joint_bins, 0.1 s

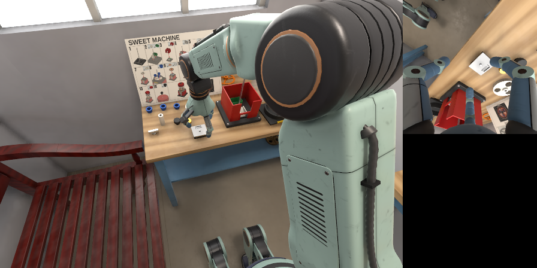R joints -9 19 94 -7 56 3, 490 61 107, -1 -7 -100, 99 17 -2, 85, tips 0 -50 147, 43 25 146, -44 25 146. Torso joints 117. Base. Camera 63 189 619, 59 -17 -79, -28 -96 0

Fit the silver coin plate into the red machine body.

130 135 122 133 125 133 153 128 128 128 128 128 128 128 128 128 128 128 128 128
